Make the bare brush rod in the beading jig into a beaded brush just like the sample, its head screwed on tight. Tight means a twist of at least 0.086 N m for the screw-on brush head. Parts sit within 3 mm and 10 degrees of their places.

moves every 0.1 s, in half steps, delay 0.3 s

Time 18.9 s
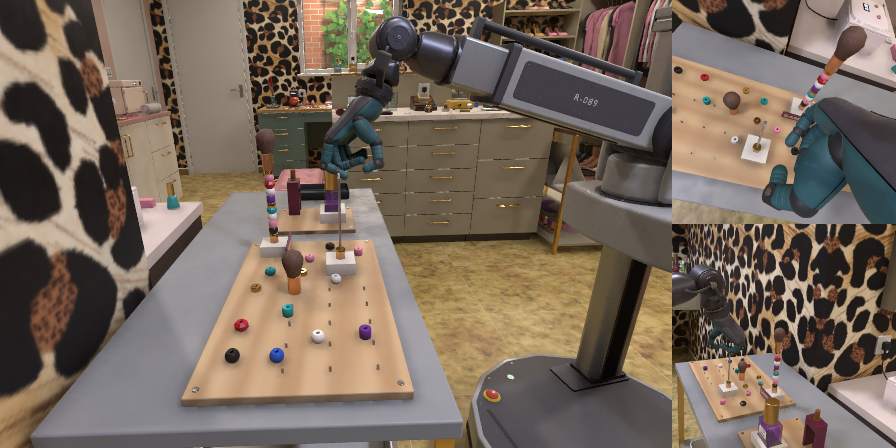C520 R511536413521592466408530525010t517527604i518568605m506536587r491532578l482532570e551489427

R462508422506528507500
R456526415507534508500
R453542414507536508500
R452550416507536508500
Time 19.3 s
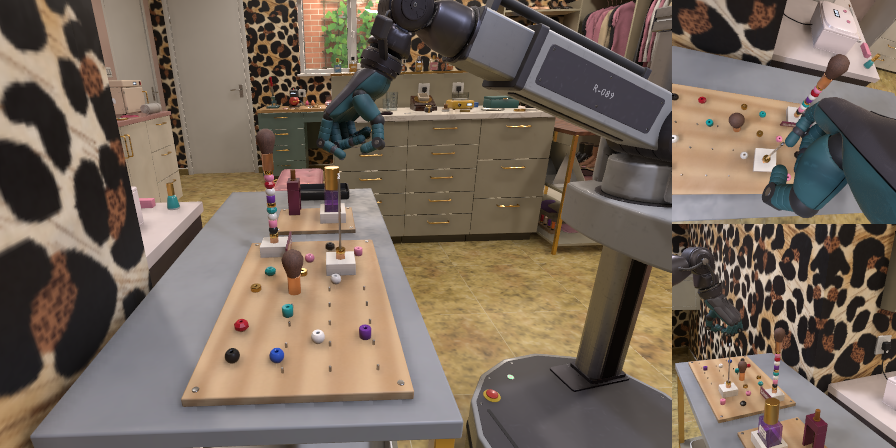C520 R506531399510594468414525545010t517527604i518568605m506536587r491532578l482532570e549486411

R453558418507538510500
R453562420507538510500
R454566424507536508500
R452570424507534508500
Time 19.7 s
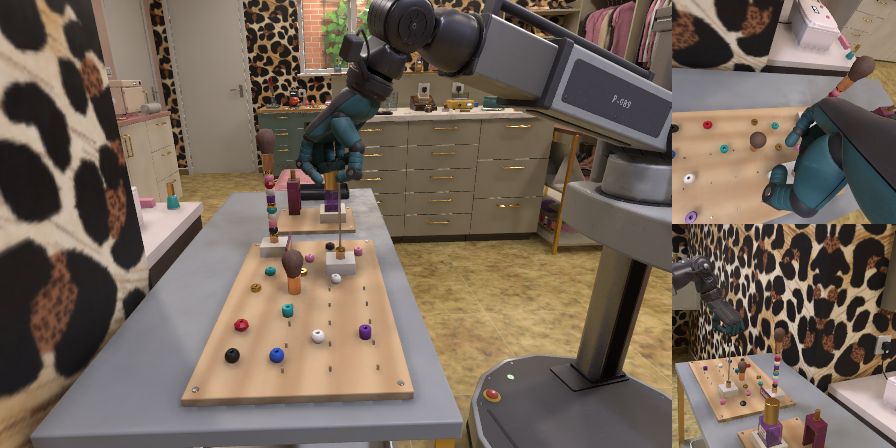C520 R495541381497596472428517568010t517527604i518568605m506536587r491532578l482532570e542494388

R454574428507532508500
R454574430506530507500
R455574432504526507500
R456574436504522507500
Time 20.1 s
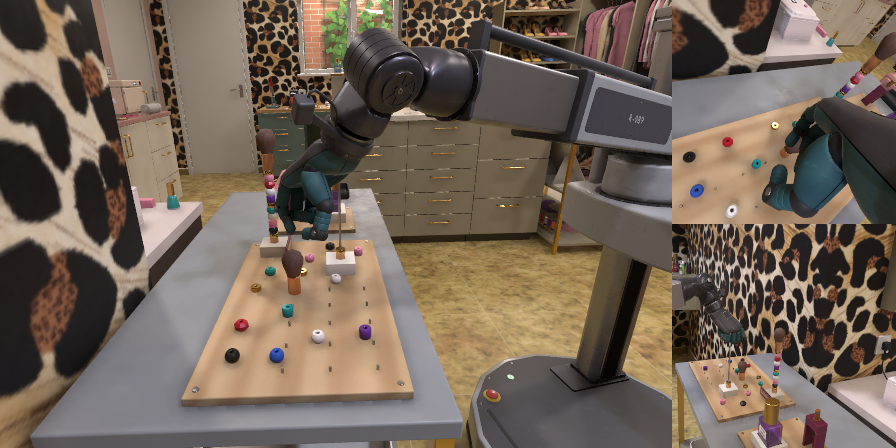C520 R485555366485597480447509584010t517527604i518568605m506536587r491532578l482532570e532508366

R463564453503516503500
R471548467501512502500
R483526484501506502500
hold
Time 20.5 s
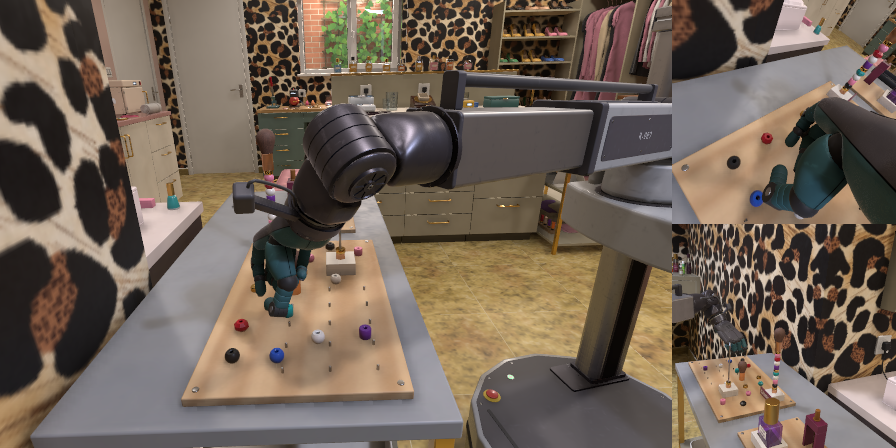C520 R477569354479597486460504591010t517527604i518568605m506536587r491532578l482532570e522522349

hold
hold
R489512497
R477522492t500502499i500499500
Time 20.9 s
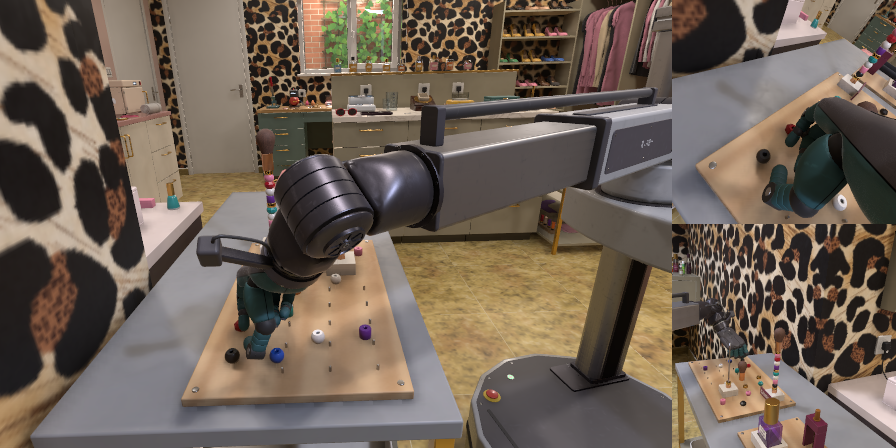C520 R474574351477597488463503593010t517527604i518568605m506536587r491532578l482532570e519525346

R476528490t500505500i500496500
R481524493t500505500
R491516497i500495500
R496508499i501495499
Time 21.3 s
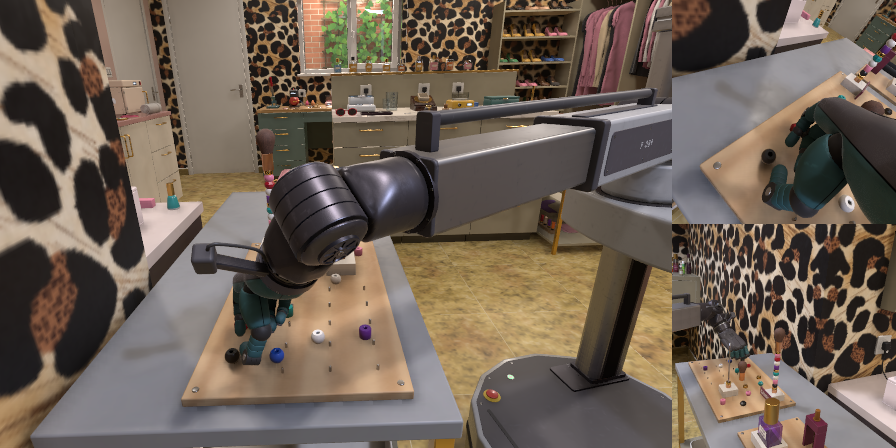C520 R470578349477597487463503593007t517529604i518567605m506536587r491532578l482532570e516528344

Rt500501500i501495499
R499504502t500498499i500499499
Rt500501498i500498498m500500499r500499498l501500499
Rt501505497i501496498m500498496r500499496l501499496
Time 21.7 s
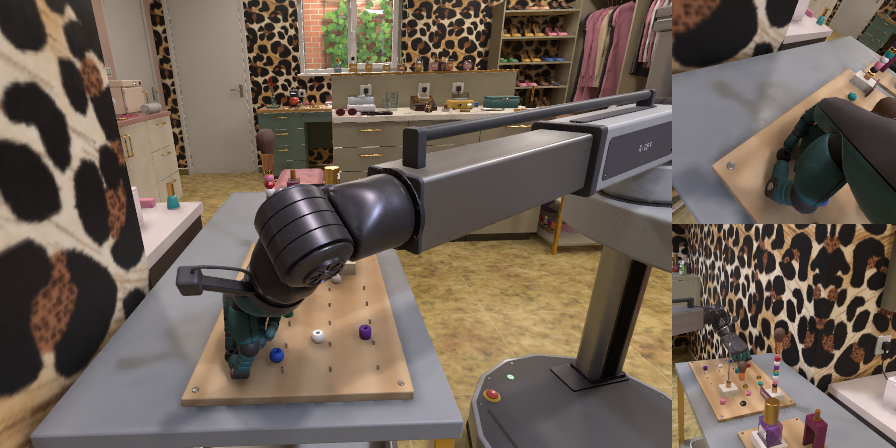C520 R469580349477597487463503593002t518532604i518562605m506536587r491532578l482532570e515530344

R500500500t501507497i501495498l502499496
Rm500498496r500499496l502499496
R501498502t500506498i501493497m500498496r500499496l501500496
R502490506m500498496r500499496l501499496
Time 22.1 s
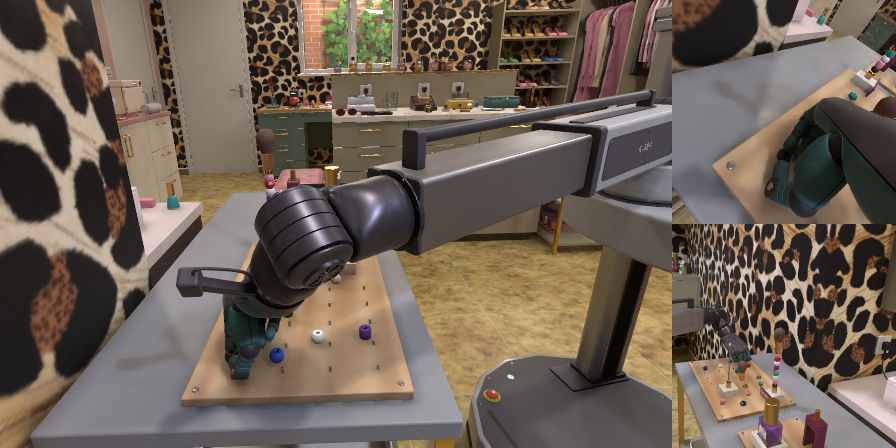C520 R469580349477597487463504593000t518533603i519561604m506534584r491531576l483531567e515530344

R505478511t500504498m500499496r500499496l501499496
R515464523i501494498m501499496r500499496l501500496
R526452538498502501500m501499496r500499496
R535444554498504501500t499504497m500499496r500499496l500500498
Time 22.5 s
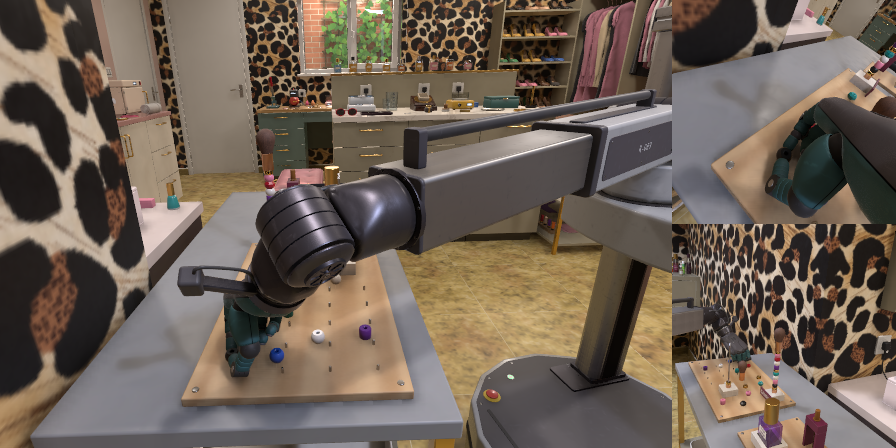C520 R470579349477597487463504593000t518534604i519560604m506532579r492530572l484531562e516529345

R542438565499506498500m500500496r500500496l500500498
R543432568499506498500r500500496
R541430569499506498500
R539428568500506500500m500501498r500500497
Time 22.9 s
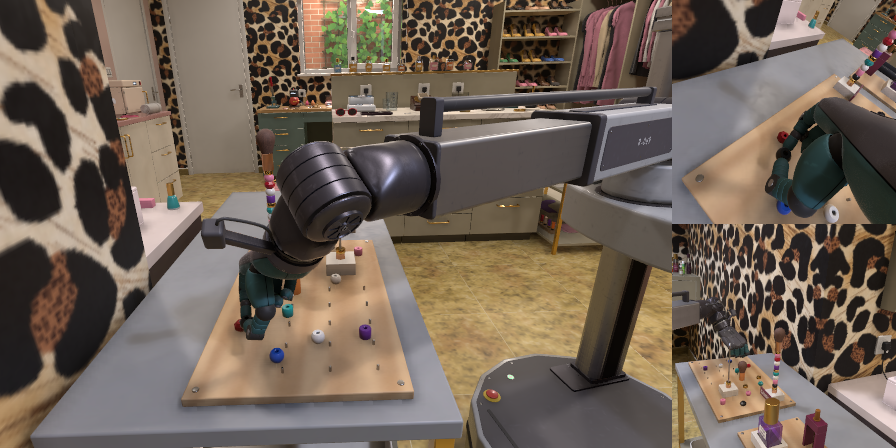C520 R476569358477596487465504594000t518534604i519561605m507531574r492528568l484530558e523519354

R536428566500506500500
R535428567499506498500
R537428568499506498500
R538432570499506498500
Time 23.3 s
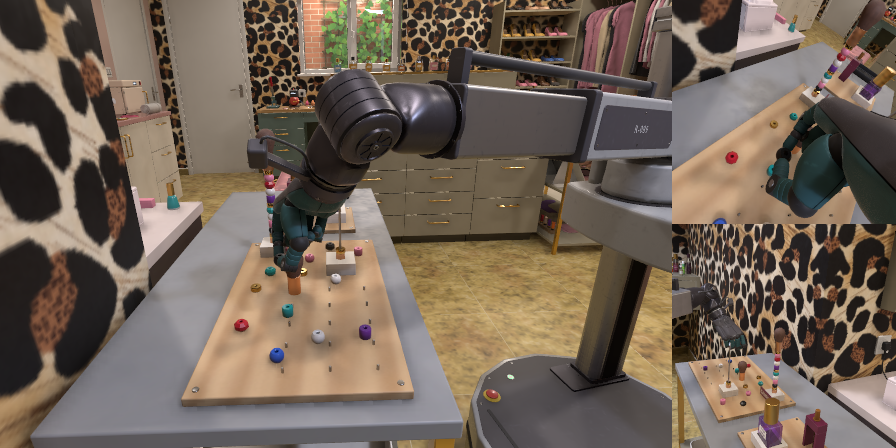C520 R486552373476596487469505595000t518534604i519561605m507533571r492528565l483531556e531506366

R539440576499508498500
R543450581
R546462584500506500500
R545480581
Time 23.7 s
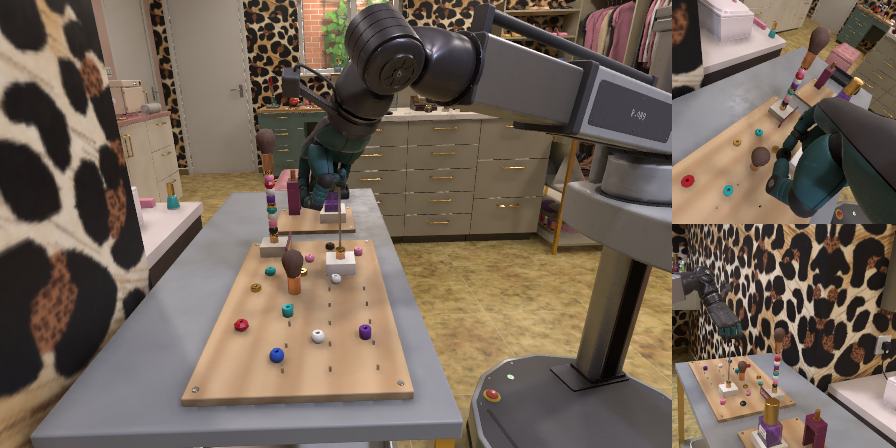C520 R493539386477596487473506596000t518534604i519561605m507533571r492528565l483531556e538494379

R538494572500504500500
R526506551
R512512532
R504510513
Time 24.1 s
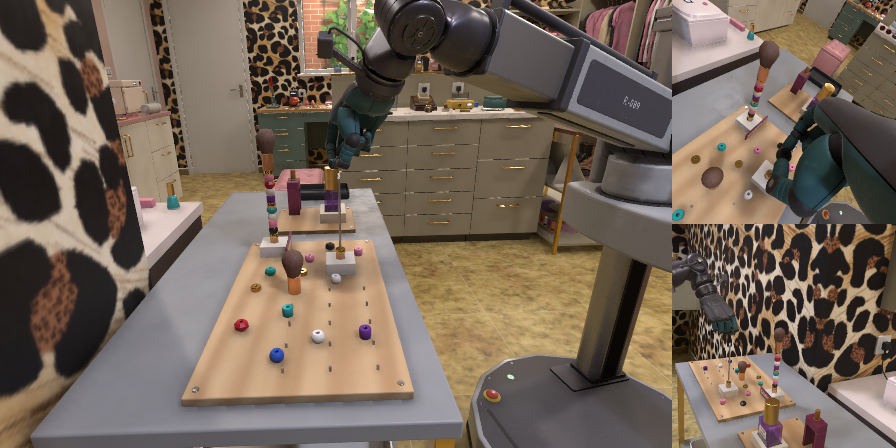C520 R503533402476596487476507597000t518534604i519561605m507533571r492528565l483531556e548490393

hold
R498500501
hold
hold
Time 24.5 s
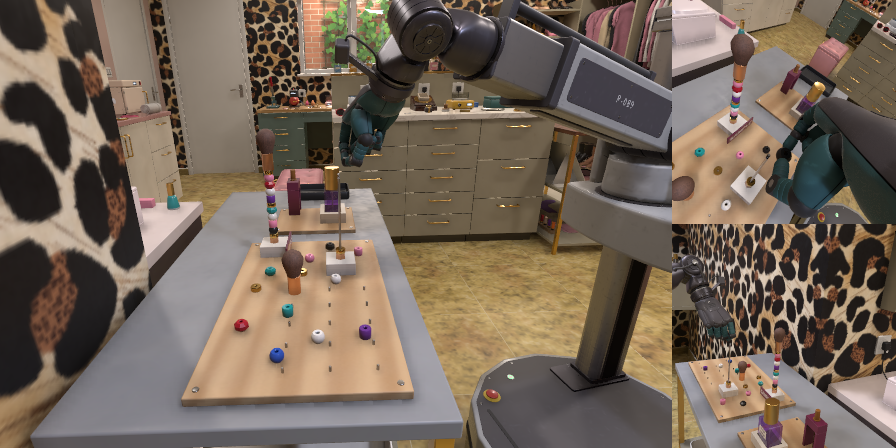C520 R506534408476596487477507597000t518534604i519561605m507533571r492528565l483531556e550492396

R494500500
R489502499
R487502498
R487502498
R487502500
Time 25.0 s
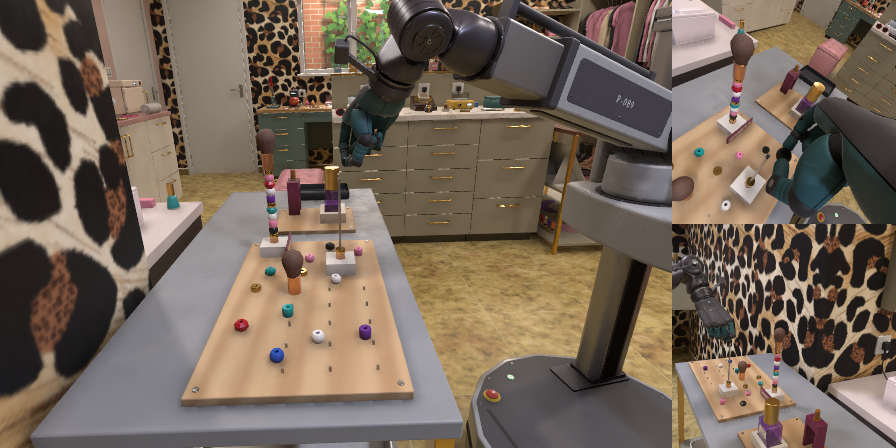C520 R506534407476596488477507597000t518534604i519561605m507533571r492528565l483531556e549492396

R489504499
R492508500
R496510499
R496512501
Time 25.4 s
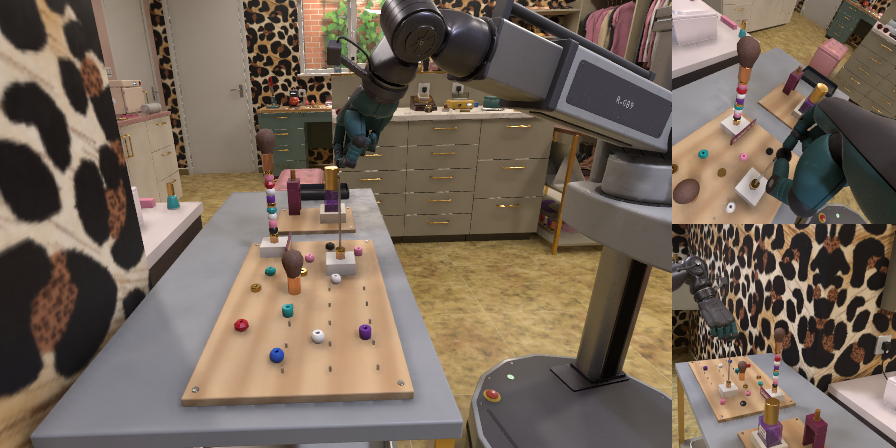C520 R503535407476596488477507597000t518534604i519561605m507533571r492528565l483531556e547492395

R498512501
R498512501
R498510501
R499506502
